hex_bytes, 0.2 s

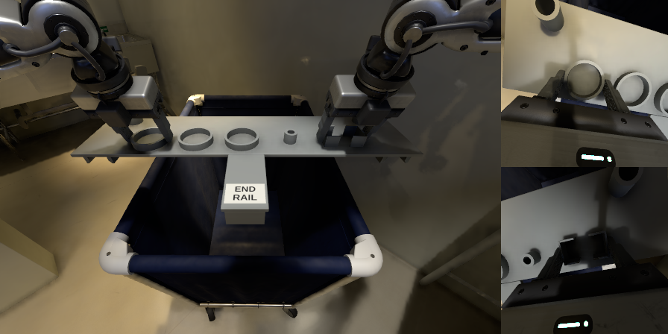R 187 221 343, 0 95 32, 100 0 -1, 78. L -208 223 344, 0 94 34, 100 0 0, 71. Base. Head 0 42. Camera 484, 0 67 74, 100 0 0

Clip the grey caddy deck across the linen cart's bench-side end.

70E7AA9AF7EF7F78236297137A99BF7F380D81172F800800800800800
